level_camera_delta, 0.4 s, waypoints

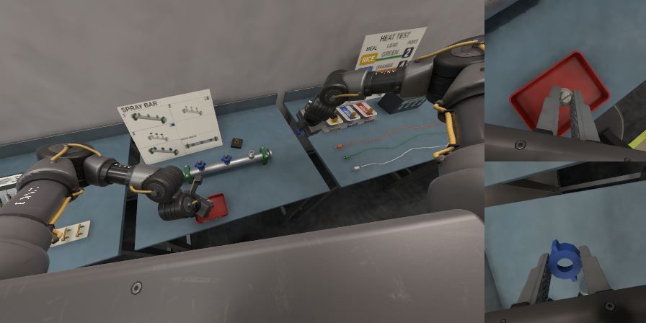R 271 552 531, 1 93 38, 37 35 -86, 35. L -140 644 222, 23 90 38, 86 0 -52, 14. Base. Head -8 57. Camera 735, 0 84 55, 100 0 0

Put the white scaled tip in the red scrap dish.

R500501500500500500490 L499514500500500500486 B500500500
